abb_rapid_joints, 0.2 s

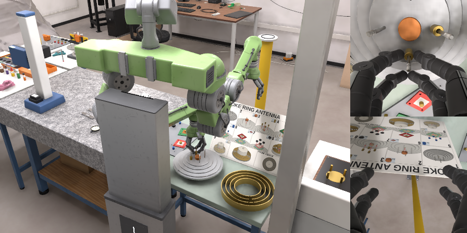R joints 2 25 84 8 111 158 19, 590 -214 344, 0 0 -100, 0 100 0, 100, tips 18 -58 146, 18 58 147, -18 58 147, -18 -58 147. L joints -38 -25 61 69 49 -133 36, 364 -27 85, 0 0 -100, -63 78 0, 12, tips 18 14 147, 18 -14 147, -18 -9 147, -18 7 147. Torso joints 833. Base. Camera -971 -641 1139, 76 41 -50, 47 -88 -2
T_ROB_R: MoveAbsJ [1.8,24.7,83.6,8.2,111.1,158.0,19.4], vmax, fine, tool0;
T_ROB_R: g_MoveTo 100.0;
T_ROB_R: Set_thumb [18.4,-58.1,146.4];
T_ROB_R: Set_index [18.4,57.9,146.9];
T_ROB_R: Set_middle [-18.4,57.9,146.9];
T_ROB_R: Set_ring [-18.4,-57.9,146.9];
T_ROB_L: MoveAbsJ [-38.5,-25.5,61.3,69.2,48.9,-132.5,36.0], vmax, fine, tool0;
T_ROB_L: g_MoveTo 11.8;
T_ROB_L: Set_thumb [17.9,13.7,146.9];
T_ROB_L: Set_index [18.4,-14.1,147.0];
T_ROB_L: Set_middle [-18.4,-8.6,146.5];
T_ROB_L: Set_ring [-18.4,6.6,146.8];
Set_torso [833.5];
Set_base [0.0,0.0,0.0];

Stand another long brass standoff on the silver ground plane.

T_ROB_R: g_MoveTo 100.4;
T_ROB_R: Set_thumb [18.4,-58.3,147.1];
T_ROB_R: Set_index [18.4,58.2,146.9];
T_ROB_R: Set_middle [-18.4,58.2,146.9];
T_ROB_R: Set_ring [-18.4,-57.5,146.9];
T_ROB_L: g_MoveTo 16.6;
T_ROB_L: Set_thumb [17.9,16.0,147.0];
T_ROB_L: Set_index [18.4,-17.0,147.0];
T_ROB_L: Set_middle [-18.4,-11.6,146.5];
T_ROB_L: Set_ring [-18.4,9.6,146.8];
